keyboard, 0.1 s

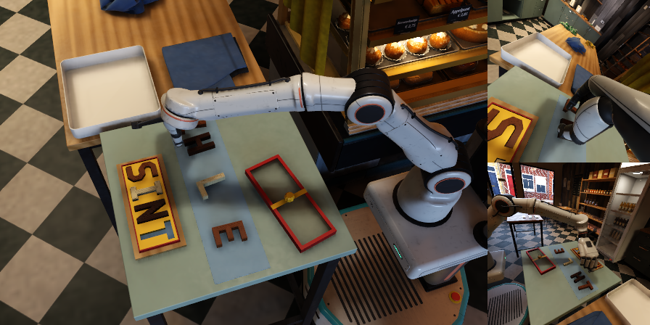R -178 1051 841, -1 100 2, -19 -2 98, 23, tips 21 36 177, 21 98 178, 9 62 105, -14 57 94, -30 55 84. Base. Camera 1995, 1 82 57, 100 -2 0

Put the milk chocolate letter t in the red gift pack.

> d6 f2 w21 i1 e1 l3 x7 thumb 0 -4 -1 index 0 5 -1 ring 0 0 -1
